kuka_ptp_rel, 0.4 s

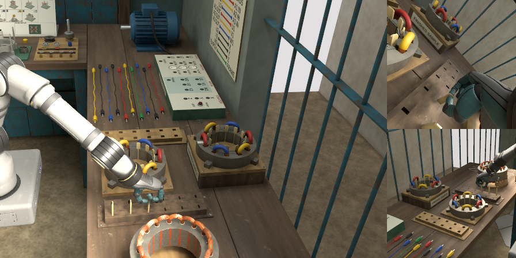R joints 38 20 5 104 38 29 -62, 497 -207 853, 0 0 -100, 100 -1 0, 0, tips 15 30 90, 16 44 91, 5 36 61. Torso joints 429. Base. Camera 373 -1055 1637, 22 82 -53, 97 -21 7

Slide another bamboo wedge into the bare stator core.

PTP_REL {A1 -4.55, A2 -4.89, A3 -3.85, A4 -1.06, A5 -6.90, A6 2.63, A7 12.57}
GRIP(0.5)
SET_thumb({thumb_x 0.4, thumb_y 2.7, thumb_z -0.5})
SET_index({index_x 0.9, index_y -2.5, index_z -0.7})
SET_middle({middle_x 0.1, middle_y 0.2, middle_z -2.7})
